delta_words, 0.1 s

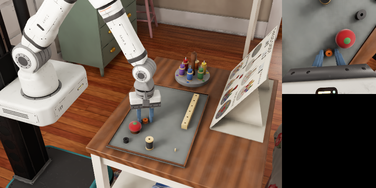R -7 794 903, -1 100 0, -99 -1 -12, 33. Base. Camera 1595, -2 60 80, 100 3 0

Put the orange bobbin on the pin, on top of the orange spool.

R near 1 close 19 B500500500
